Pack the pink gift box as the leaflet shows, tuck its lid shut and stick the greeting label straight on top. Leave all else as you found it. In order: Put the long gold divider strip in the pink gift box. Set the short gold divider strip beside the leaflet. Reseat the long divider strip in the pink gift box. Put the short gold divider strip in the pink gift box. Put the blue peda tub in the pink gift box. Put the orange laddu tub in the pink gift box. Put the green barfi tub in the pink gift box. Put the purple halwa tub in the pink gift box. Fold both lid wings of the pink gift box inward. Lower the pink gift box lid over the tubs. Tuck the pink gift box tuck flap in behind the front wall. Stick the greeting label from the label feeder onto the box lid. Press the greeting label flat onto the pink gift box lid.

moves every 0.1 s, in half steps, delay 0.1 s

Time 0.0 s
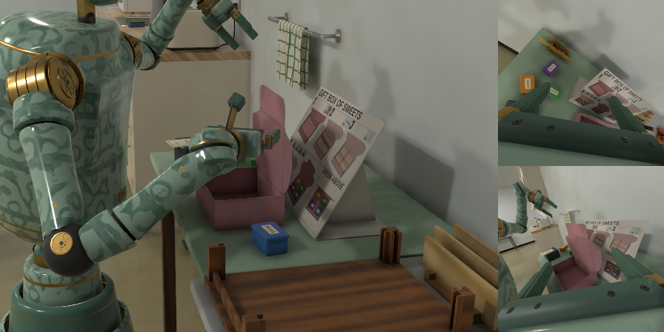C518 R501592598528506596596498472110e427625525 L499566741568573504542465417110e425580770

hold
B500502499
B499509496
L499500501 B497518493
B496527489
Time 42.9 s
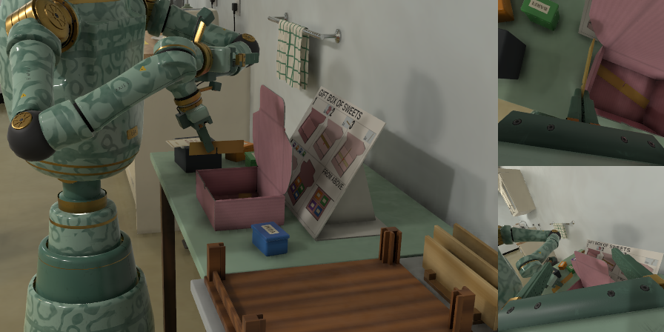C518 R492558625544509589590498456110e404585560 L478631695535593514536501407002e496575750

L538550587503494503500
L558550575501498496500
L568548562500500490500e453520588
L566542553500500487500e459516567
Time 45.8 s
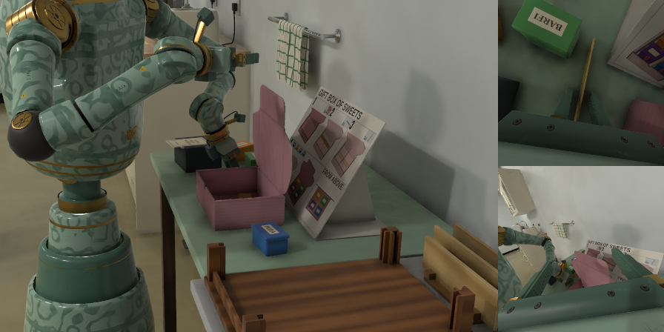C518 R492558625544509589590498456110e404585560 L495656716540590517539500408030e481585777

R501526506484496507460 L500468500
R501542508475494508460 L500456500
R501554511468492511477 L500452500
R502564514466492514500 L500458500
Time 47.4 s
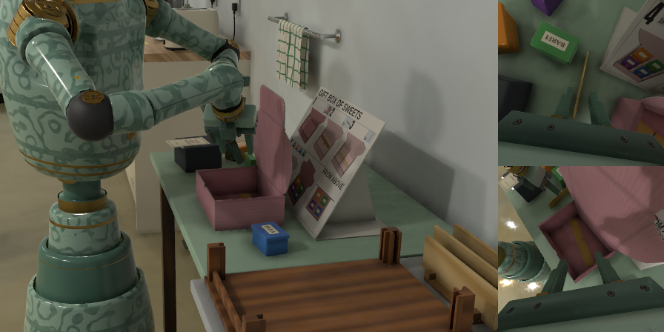C518 R495619640510586550599497485052e434577569 L496643716540590517539500408030e483580778

R510566516463490508500
R513556516464490507500
R512546514465492505500
R510532510473494504500
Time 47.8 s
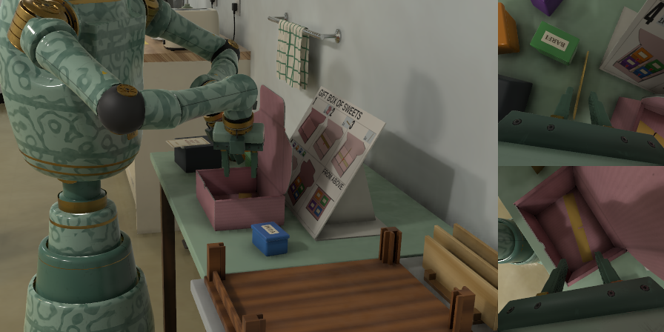C518 R498632644502597526600500493052e446575580 L496643716540590517539500408030e483580778

R508520506480496502500
R503510503
hold
hold
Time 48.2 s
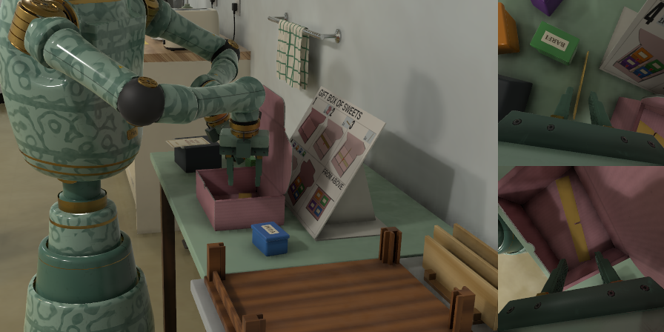C518 R499636645500599514600500495052e450574584 L496644716540590517539500408030e483580778

R500498500500500500500
hold
hold
hold
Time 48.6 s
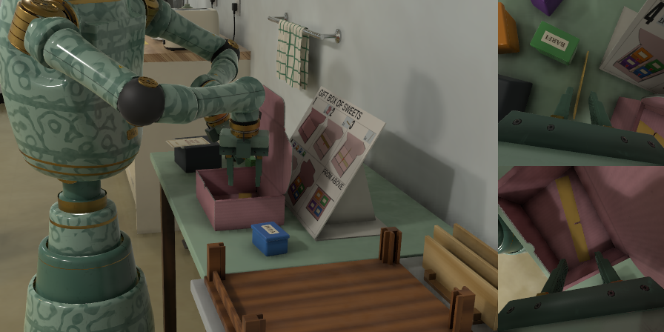C518 R499636645500599514600500495052e450574584 L496644716540590517539500408030e483580778

R498516506500496500500
R497532513500494500500
R498544512500494500500
R499546507e493530515
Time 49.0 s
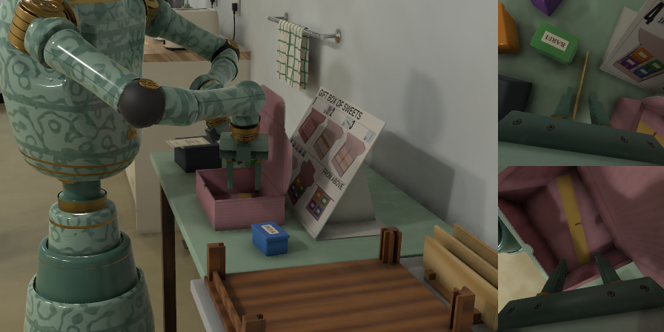C518 R499640646500599514600501498052e450576585 L496643716540590517539500408030e483580778

R499552502e490534515
R498550499
R498546499
R499542502
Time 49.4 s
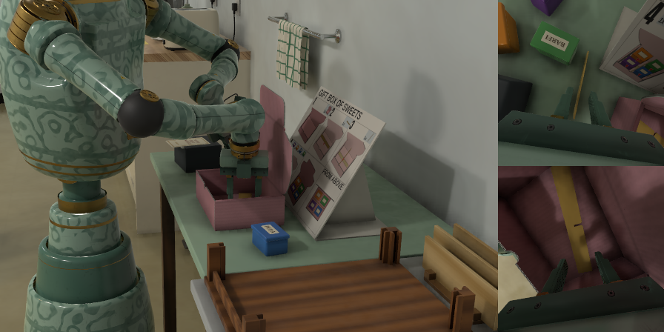C518 R499651647500599514600500499052e448583589 L496643716540590517539500408030e483580778

R500530500
R498520499
R500514500
R500514500
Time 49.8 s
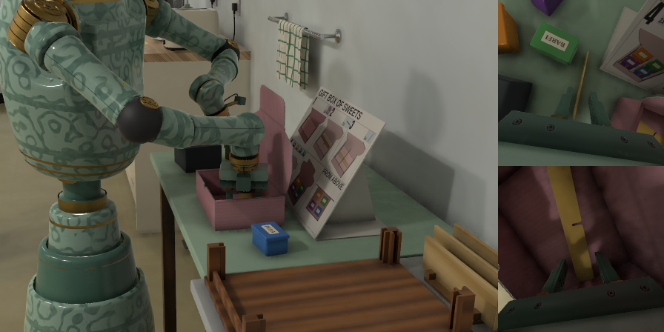C518 R499657647500599514600500499052e448585590 L496643716540590517539500408030e483580778

hold
R497508500500500500460
R497508500500500500460
R497508500500500500460 L500498500
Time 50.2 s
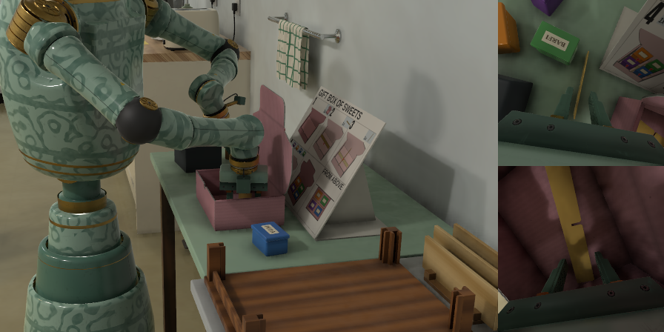C518 R499658647500599514600500499037e448585591 L495643716540590517539500408030e483580778

R500508500499500502490
R500508500499500502490
R498508499500500500490
hold
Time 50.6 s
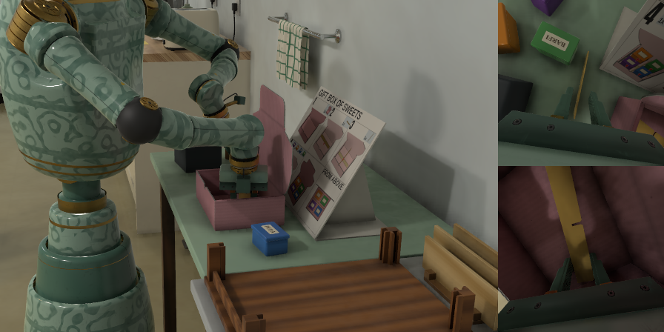C518 R499658647500599514600500499033e448585591 L495643717540590517539500408030e483580778

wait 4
R497502500
R494494501500502500500
R492488501500506500500
R492480501500508500500
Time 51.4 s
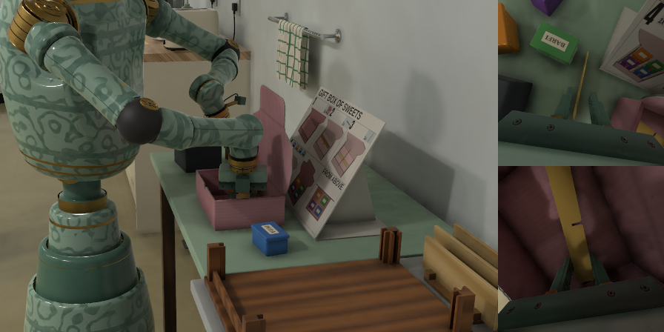C518 R498657647501599514600500497033e447585590 L496643716540590517539500408030e483580779

R490476500500512500500
R489470501500512500500
R490462500500508500500
R493452499500504500500
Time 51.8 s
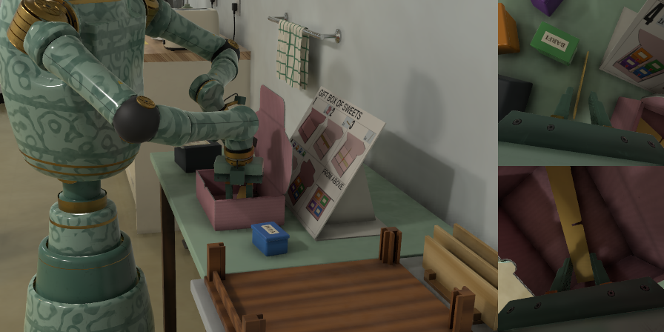C518 R496652647502599514600500490033e447584588 L496643716540590517539500408030e483580779

R496444499
R497440500
R497448500
R497460500
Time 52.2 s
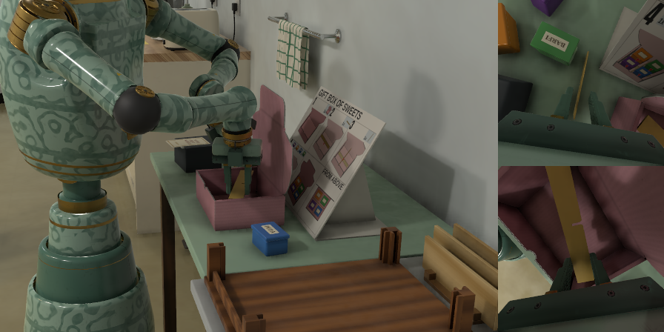C518 R496639647502599514599499489033e448577583 L496643717540590517539500408030e483580779

R497478500
hold
hold
R500500500
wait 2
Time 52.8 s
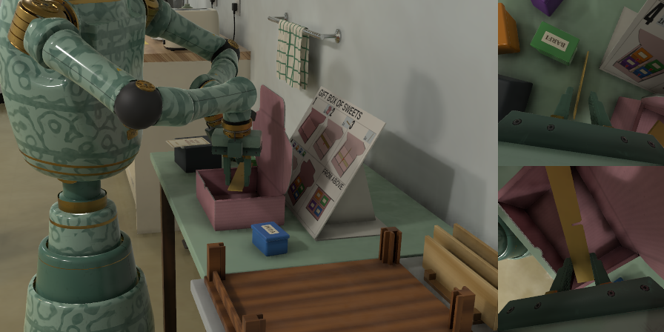C518 R495637647502599514599500489033e449576583 L496643717540590517539500408030e483580779

hold
R501492496504494495500
R503484490509488489500e479506478
R504474483514482483500
R502470481516478480500
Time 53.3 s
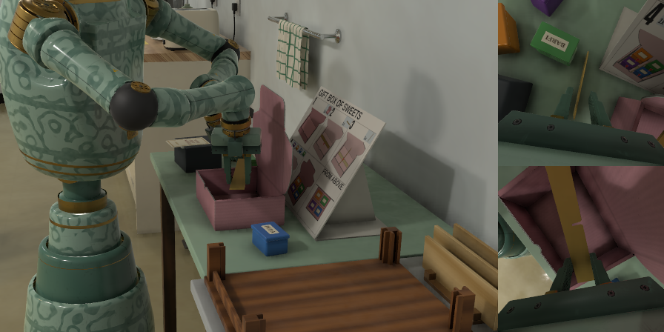C518 R496634645507598520600493497033e445576579 L496643717540590517539500408030e483580779

R503466480516476477500
R502468481517476475500
R498468483517476475500
R495468483517476475500 L500496497500502500510
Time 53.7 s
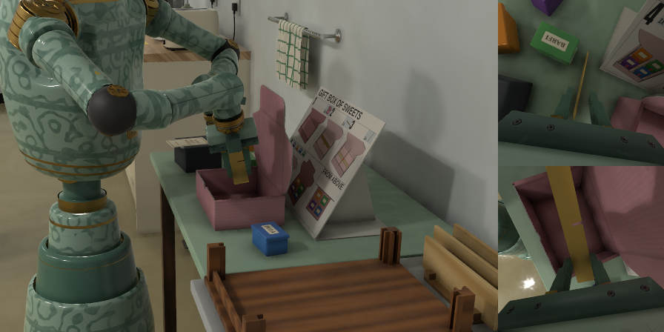C518 R496627641519592533596476512033e436576570 L496643717540590517539500408030e483580779

R493468484518476474500 L498482483496506502500
R490468484520476475500 L496466466490512502500
R485468483519474477500 L495446445486520504500
R484468485519474477500 L494432431482526506500
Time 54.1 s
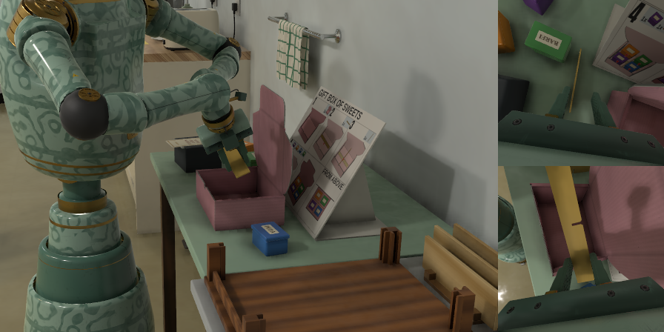C518 R494620638527582550587457524033e425576562 L495637710539592508531495405040e485578777

R481468485519474477500 L490426420480530509500
R480468484519474479500 L485430416480530509500
R478468485519474479500 L483432412480530509500
R478472485521474481500 L479434411478528508500
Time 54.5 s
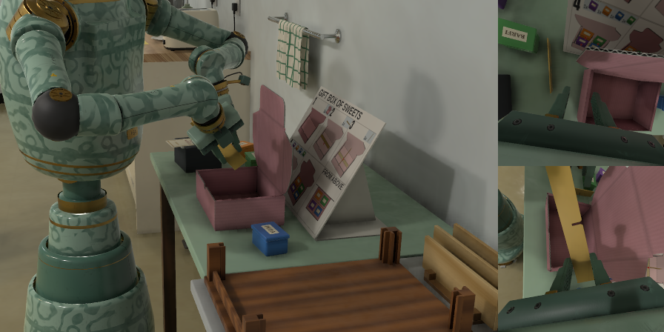C518 R491614635529572563575442531033e417575558 L493624695534594490514485402040e489574773

R478474490519472482500 L476434412477528510500
R479476491519474482500 L475436413477528512500
R485480496516480487500 L472438416477528512500
R490484497510486490500 L470438419477528512500
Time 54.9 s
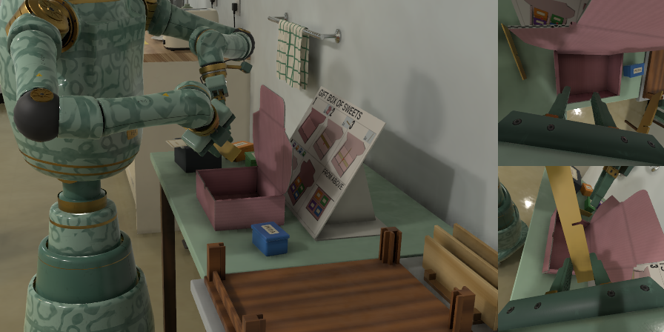C518 R487609632524557578559427535033e409575556 L487608675521592467493468405040e495570762

R493492499507492495500 L469442427479528514500
R497496500 L469444434479528514500
L468450441479528514500
L469458449480528515500
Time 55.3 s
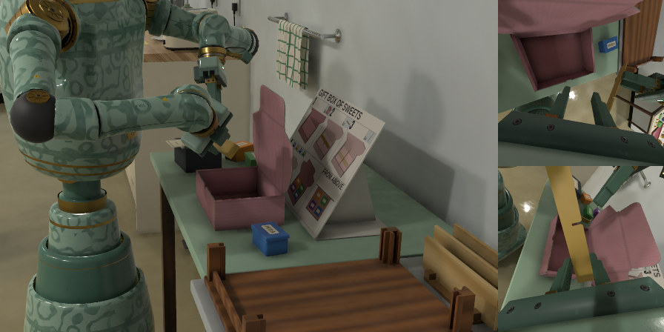C518 R486608632523554581557425534033e408575556 L480597660504588452478454414040e497569755

L470466458482528516500e494526482
L473474466483526515500e491528485
L480484477486520512500
L486490486489514507500
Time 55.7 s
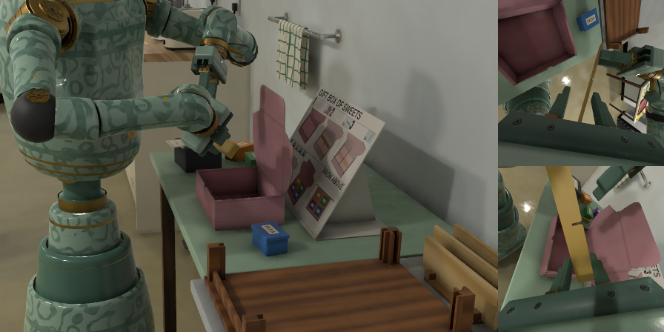C518 R486608632523554581557425534033e408575556 L475592654487582444469443424040e496573752

L492494494493506505500
hold
hold
hold
hold
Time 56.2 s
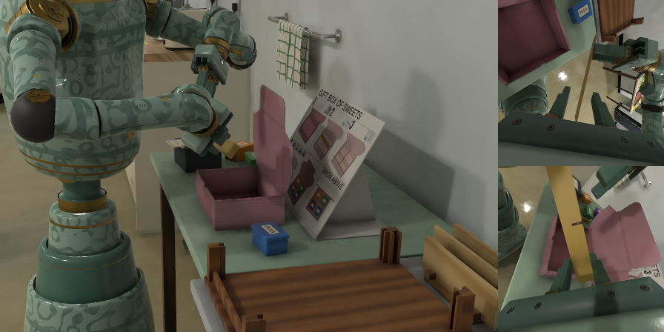C518 R486608632523554581557425534033e408575556 L474591652482579442468439427040e495575751

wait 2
L494508488501502498500
L489518476501504496500
L488524470
L492522475500502497500
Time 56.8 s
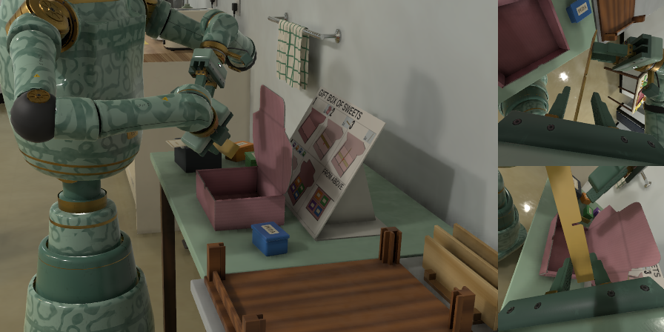C518 R486608632523554581557425534033e408575556 L472593649482580443465440428040e495576748

L492520481
L494520485
L494520485
L494520485
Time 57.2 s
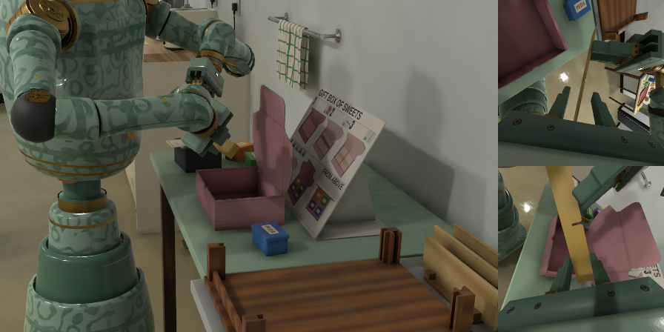C518 R486608632523554581557425534033e408575556 L471598644482580443465440428040e494580744

L496518486
L496516489
L495510493
L497504497
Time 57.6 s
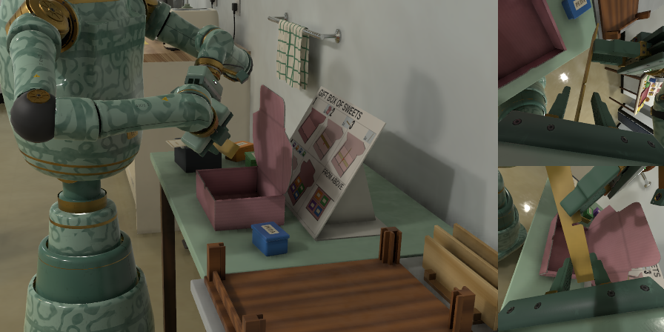C518 R486608632523554581557425534033e408575556 L470602642483580443465440428040e493582742

hold
L502498501498500499460
hold
L499500502500500500500
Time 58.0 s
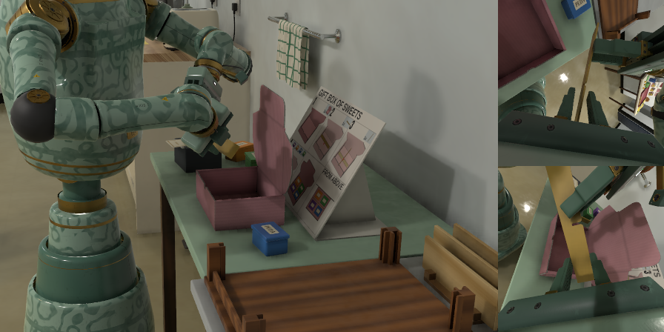C518 R486608632523554581557425534033e408575556 L470602642483580442464440428002e493582742

hold
hold
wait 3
R500498500498500499523
hold
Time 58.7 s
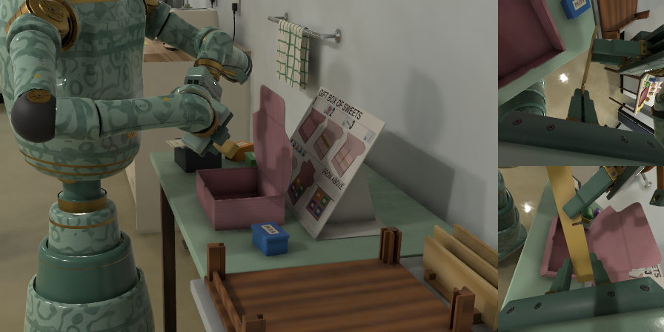C518 R486608632522554581557425535033e408575556 L470602642483580442464440428002e492582742

hold
L500498500
R496496492
R492488481
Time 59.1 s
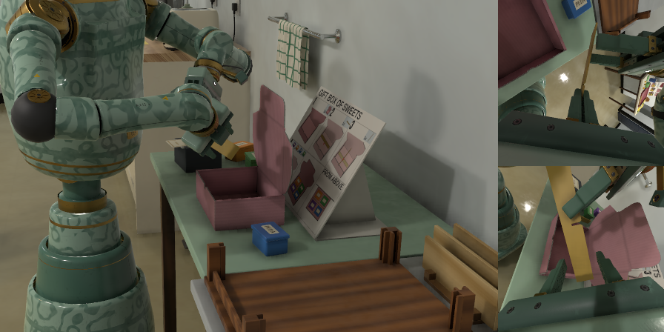C518 R486607632522555581556425535056e408575555 L470602642483580442464440428002e493582742

R491478467
R491472457
R491466447
R490462436
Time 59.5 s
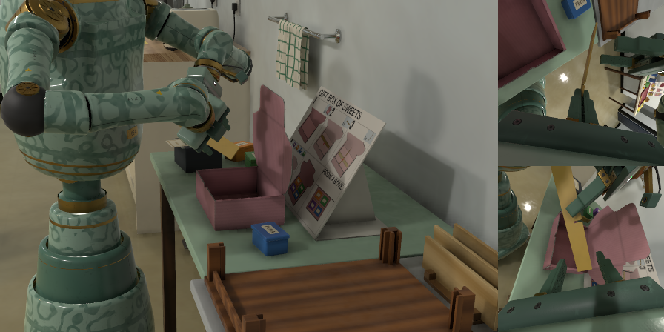C518 R484602623523555581556425535056e404570553 L470602642483580442464440428002e493582742

R489458430
R489458430
R492464440
R494472454
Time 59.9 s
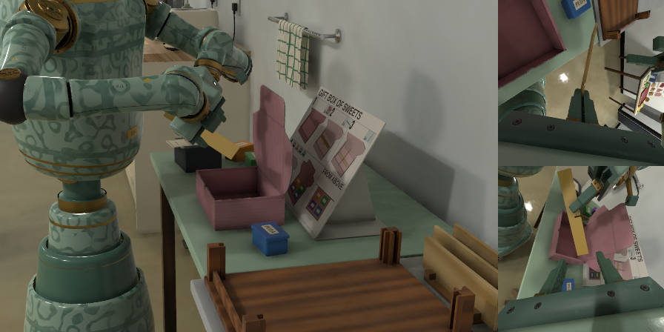C518 R482594608523555581556425535056e398564550 L470602642483580442464440428002e493582742

R497482472
R497490488
hold
R499500502
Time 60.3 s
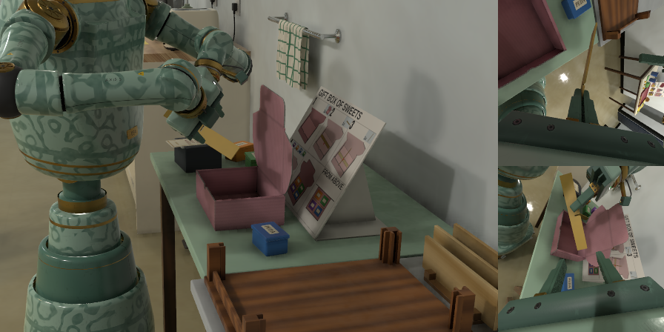C518 R482592605522555581556425535056e397562550 L470602642483580442464440428002e493582742

hold
L500500500501496498500
L504502501504488498500
L506506502505480497500
L507508503509472495500
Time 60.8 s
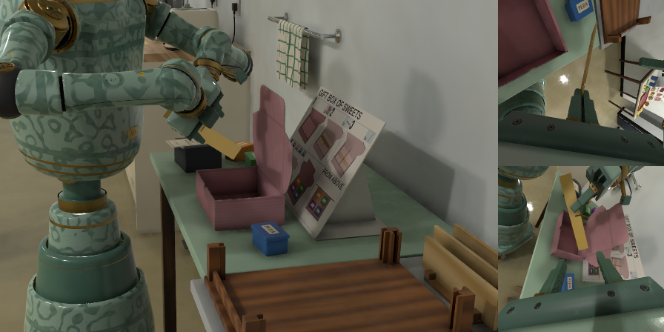C518 R482592605522555581556425535056e397562550 L471603642488581443470442424002e493581741

L510512503511466493500
L512512504512464492500
L512512504512464492500e506490474
L512512507512462494500
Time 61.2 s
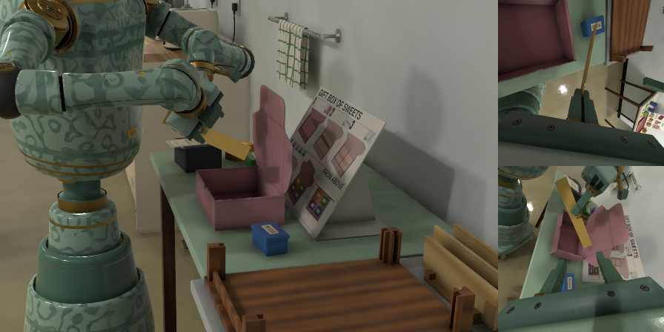C518 R482592605522555581556425535056e398563550 L474605643507585449487450415002e494579737

L512514507512462494500
R500498500 L512516507512464494500
L512518507514464496500
L512518510512462497500
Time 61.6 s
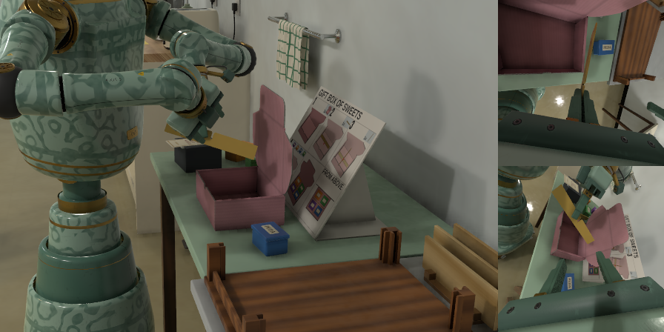C518 R482592605522555581556425535056e398563549 L476608644520588458506456411002e495576733

L512518510512462497500
L512520510514464498500
L512520510514464498500
L511520512514462498500e496484466
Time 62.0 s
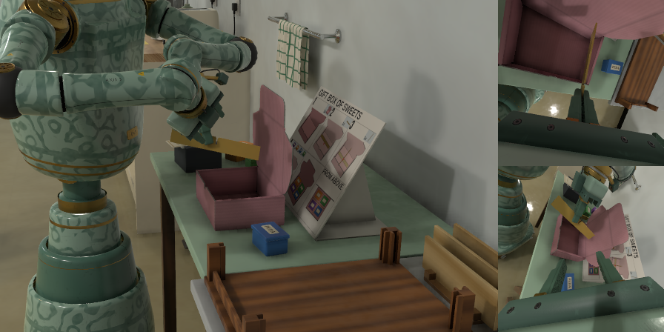C518 R482592605522555581556425535056e398563550 L479613646532591475533465412002e496571724

L511522512513462500500
L511522512514464501500
L511522512514464501500
L511522512513464503500
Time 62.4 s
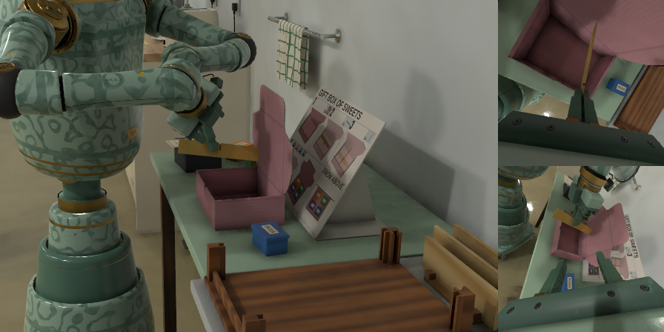C518 R482592605522555581556425535056e398562550 L482618648536593493556473421002e495568717

L511522512513464503500
L511522512512464504500
L511522512513464506500
L511522512513464506500
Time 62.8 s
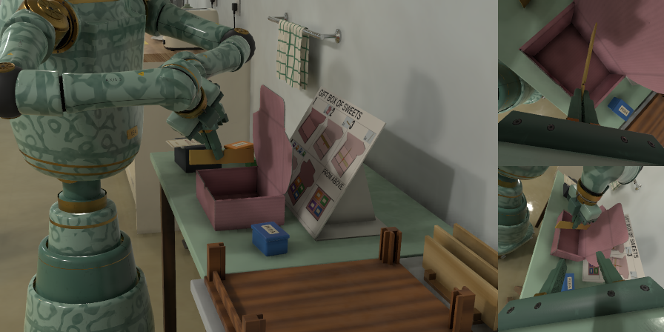C518 R482592605522555581556425535056e398562550 L484623651533594511575482437002e494565712

L512520510513464506500
L511520509512464504500
L511520509512464504500
L510520510512464504500e489506481
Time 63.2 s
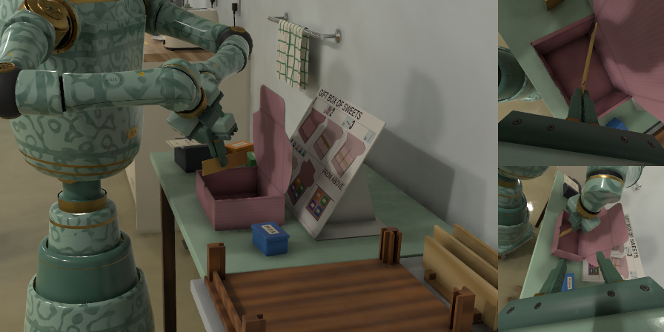C518 R482592605522555581556425535056e398562550 L487628653524593528590490458002e492563707

L511518509511464506500
L511518506509464508500
L511516506509464508500
L509514505508466506500
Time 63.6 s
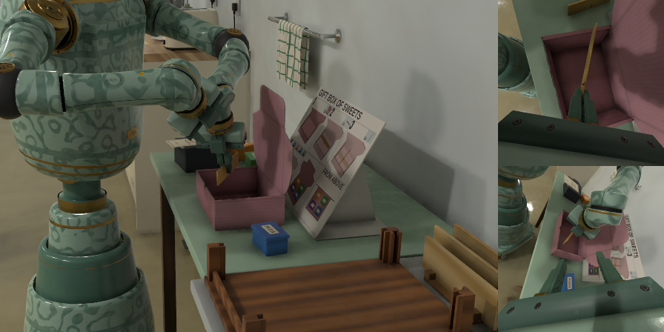C518 R482592605522555581556425535056e398563550 L489631654512592538598496479002e490564704

L509512505506470505500
L506508502505478504500
L503506503503486503500
hold
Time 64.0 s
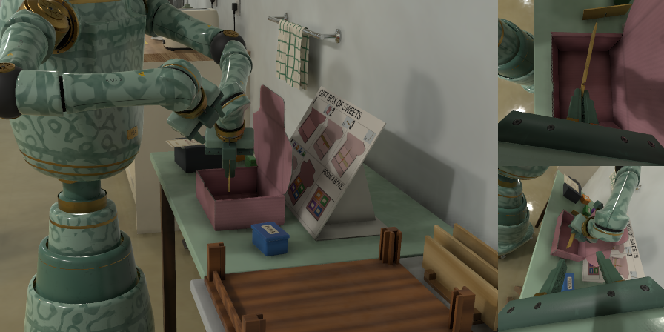C518 R482592605522555581556425535056e398563550 L491633655501590544600500499002e488565702

L499500502500498500500
hold
L500498500
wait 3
L510508503500502500500
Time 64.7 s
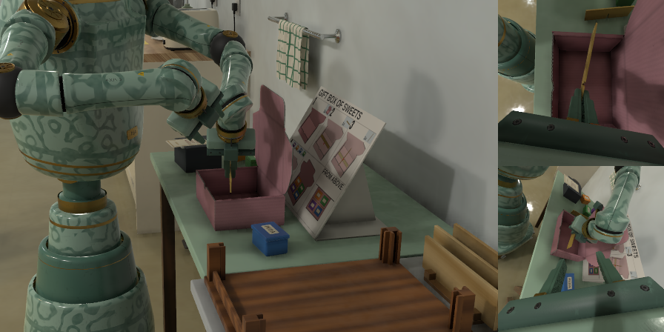C518 R482592605522555581556425535056e398563550 L491634655500590544600500500002e488565701

L521516506
L523524506498502499500
L519528505498502499500
L510536503
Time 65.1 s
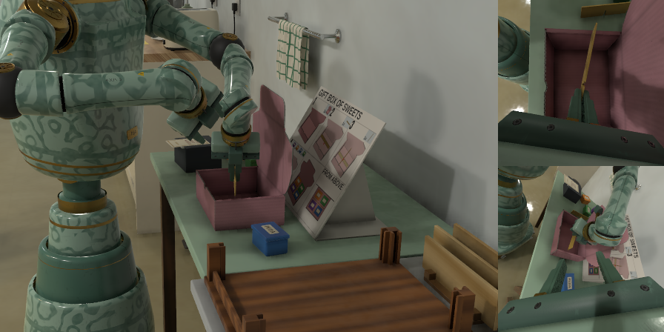C518 R482592605522555581556425535056e398563550 L495637656500590544600500499002e487569702

L504542501
L500546500
L500546500
L500542500
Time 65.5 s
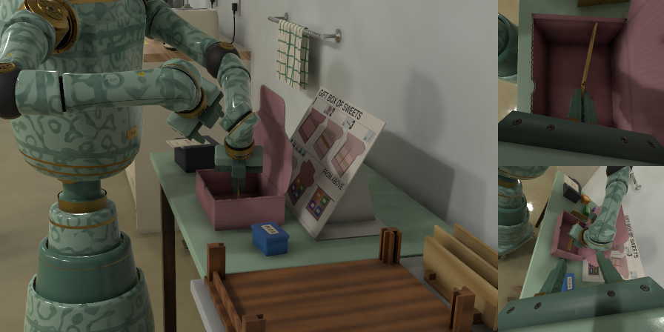C518 R482592605522555581556425535056e398563550 L496645656500590544600501499002e484573700

L499534502
L499526502500502497500
L500520500
L500518500
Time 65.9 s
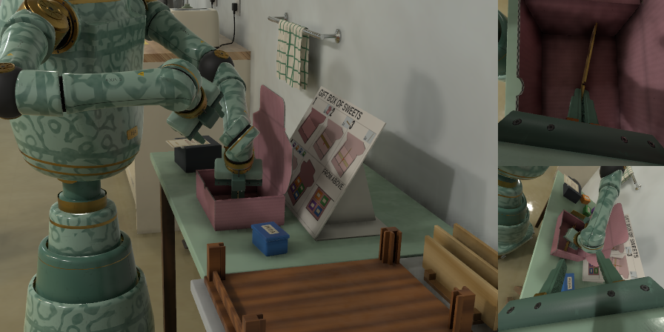C518 R482592605522555581556425535056e398563550 L496653656501590544600500498002e480578698

L500516500500500500516
hold
hold
hold
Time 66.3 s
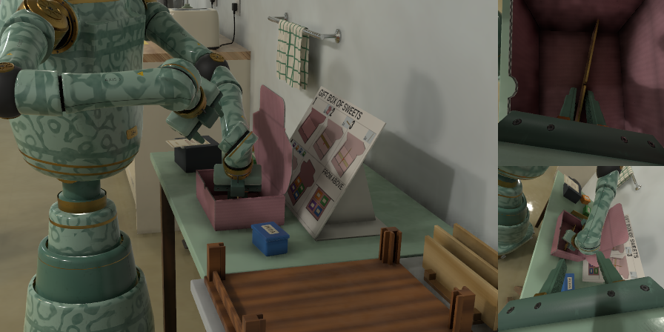C518 R482592605522555581556425535056e398563550 L496656656501590544600500498018e478579697

hold
hold
hold
L500476500
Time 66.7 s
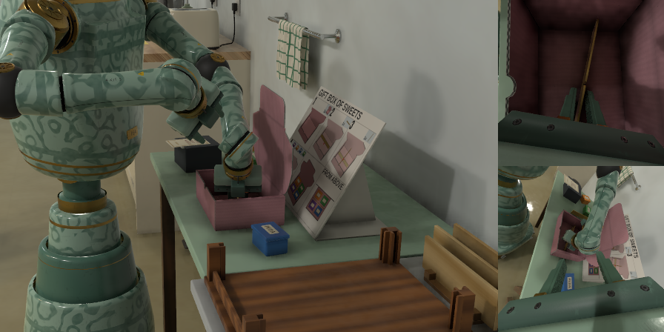C518 R482592605522555581556425535056e398563550 L496656656501590544600500498018e478579697

L499452502
L499434502
L497432503499502502500
L496438517500510503500
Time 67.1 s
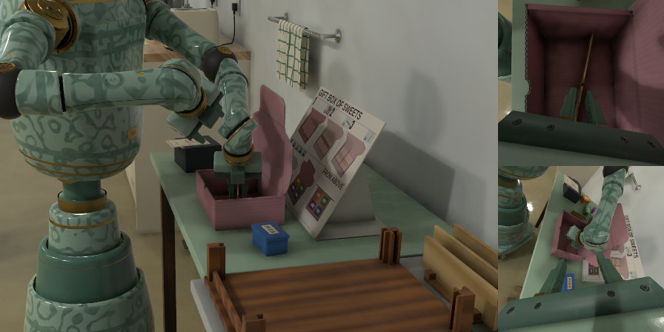C518 R482592605522555581556425535056e398563550 L496644656502590543600499497018e485573701

L494448536502520501500
L492462555503530500500
L490472567503536500514
L490480577502538501500
